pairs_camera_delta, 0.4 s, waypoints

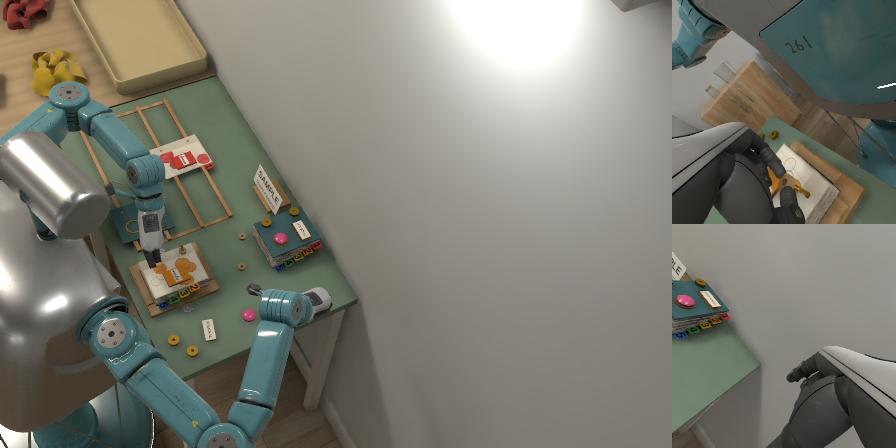R -59 207 1665, -12 55 82, 76 -48 43, 72, tips 15 -12 123, 16 106 124, 6 44 74. L -439 77 1809, -12 55 82, -26 -82 51, 5, tips 17 -32 106, 18 -61 108, 6 -43 69. Base. Camera 1665, 12 -56 -82

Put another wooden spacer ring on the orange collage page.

R: position x=+0 y=+0 z=+0 grip=-1 thumb thumb_x=+0 thumb_y=+0 thumb_z=+0 index index_x=+0 index_y=+0 index_z=+0 middle middle_x=+0 middle_y=+0 middle_z=+0 | L: position x=-1 y=+5 z=+8 grip=-1 thumb thumb_x=+0 thumb_y=-1 thumb_z=+0 index index_x=+0 index_y=+1 index_z=-1 middle middle_x=+0 middle_y=+0 middle_z=+0 | base forward=+0 left=+0 turn_left=+0.0
